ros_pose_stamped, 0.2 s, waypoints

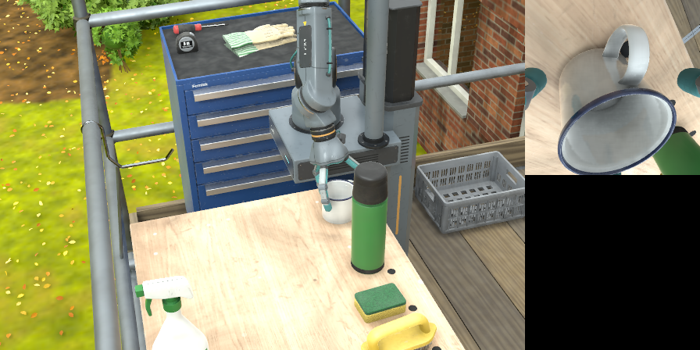R 132 423 62, -13 32 -94, -34 88 34, 115, tips 0 -66 147, 56 33 147, -57 32 147. Camera 588 1785 1120, -16 -81 -57, -97 23 -6
pose: {position: {x: 0.1319, y: 0.4230, z: 0.0621}, orientation: {x: 0.181, y: -0.968, z: -0.170, w: 0.033}}
gripper: {position: 0.1145}
thumb: {thumb_x: 0.0000, thumb_y: -0.0657, thumb_z: 0.1465}
index: {index_x: 0.0562, index_y: 0.0326, index_z: 0.1469}
middle: {middle_x: -0.0566, middle_y: 0.0323, middle_z: 0.1472}

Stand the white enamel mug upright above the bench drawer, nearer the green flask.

pose: {position: {x: 0.1374, y: 0.4105, z: 0.1512}, orientation: {x: 0.178, y: -0.968, z: -0.171, w: 0.034}}
gripper: {position: 0.1320}
thumb: {thumb_x: 0.0000, thumb_y: -0.0747, thumb_z: 0.1465}
index: {index_x: 0.0642, index_y: 0.0376, index_z: 0.1459}
middle: {middle_x: -0.0646, middle_y: 0.0373, middle_z: 0.1462}
